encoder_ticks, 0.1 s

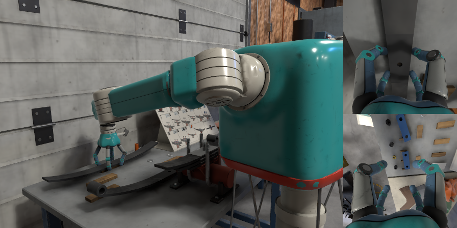R joints 78 93 -65 122 -75 89 -96, 369 -370 227, 0 1 -100, 80 -60 0, 73, tips 0 -43 123, 43 0 124, 0 43 123, -43 0 123. L joints 70 36 -67 48 -99 80 -96, 603 287 19, 0 -1 -100, -51 -86 1, 67, tips 0 40 123, 41 0 123, 0 -41 123, -41 0 123. Torso joints 430. Base. Camera -328 668 381, 79 -58 -17, -59 -80 -3
2935,3107,1307,3433,1198,3056,953,73,0,-43,123,43,0,124,0,43,123,-43,0,123,2849,2460,1281,2593,923,2961,952,67,0,40,123,41,0,123,0,-41,123,-41,0,123,430,0,0,2048

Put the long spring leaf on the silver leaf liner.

2935,3107,1307,3434,1198,3056,953,73,0,-43,123,43,0,124,0,43,123,-43,0,123,2849,2460,1281,2595,923,2961,952,26,0,19,117,12,0,114,0,-13,114,-12,0,115,430,0,0,2048
